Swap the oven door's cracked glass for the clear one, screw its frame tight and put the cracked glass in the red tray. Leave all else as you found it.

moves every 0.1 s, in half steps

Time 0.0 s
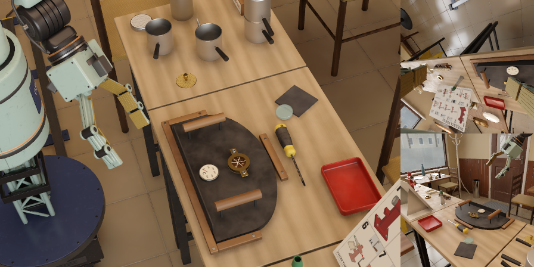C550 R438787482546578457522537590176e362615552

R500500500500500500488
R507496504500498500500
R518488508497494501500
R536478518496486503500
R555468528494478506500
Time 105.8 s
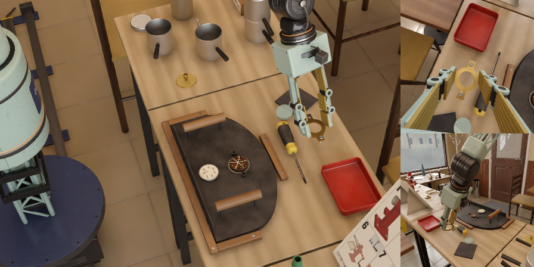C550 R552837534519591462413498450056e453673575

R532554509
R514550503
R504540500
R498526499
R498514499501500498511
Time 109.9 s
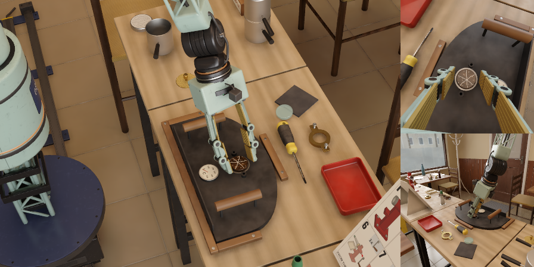C550 R498843513521590463413500450062e436658557

R500500500500500500481
hold
hold
hold
hold
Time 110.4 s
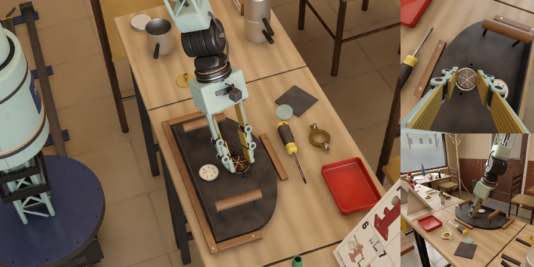C550 R498843513521590463413500450046e436658557

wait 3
R501490498
R505480498
R522468494
R543460489
R568460481
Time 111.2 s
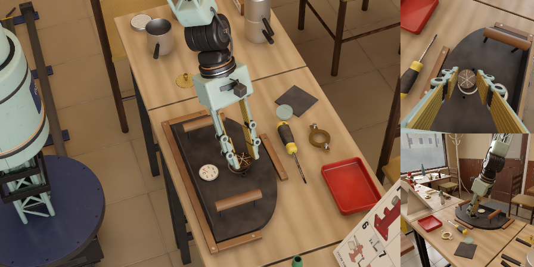C550 R503837512521590463413500450045e434655558

R587466475
R603478471500498500500
R609484469
R609490469
R610496467498498495500
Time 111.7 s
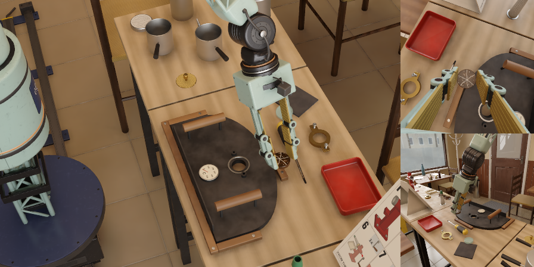C550 R528831505519591464414498450045e440662556

R611498466498496495500
R608500466
R605506467
R597510469
R587516471
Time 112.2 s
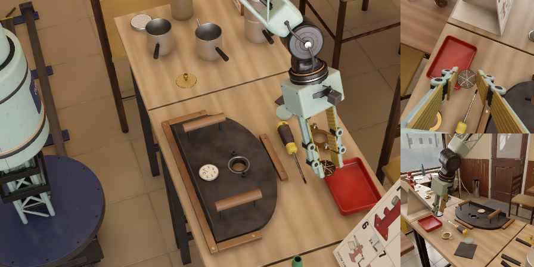C550 R555832497520592465414499449045e452679552

R575518476
R554516482496498495500
R535510487
R516504493
hold
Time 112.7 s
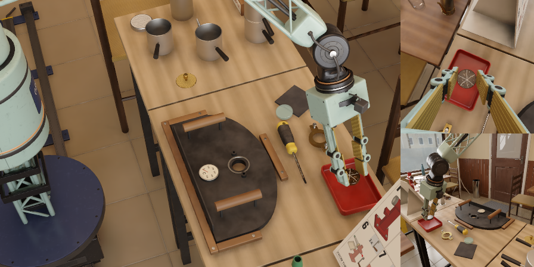C550 R568836494521591464415499448045e458690550

hold
hold
R500516500499500497500
R500530500502500497500
R499542502
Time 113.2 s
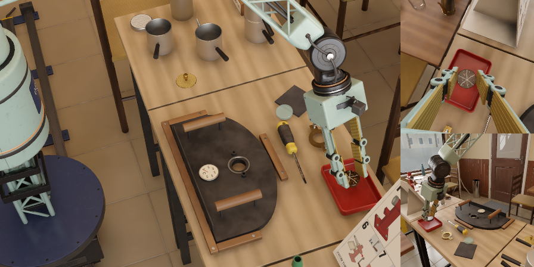C550 R568839494523590464415501448045e458691550

R499542502501500498500
R501534503
R500522500501500498510
R498506499
hold
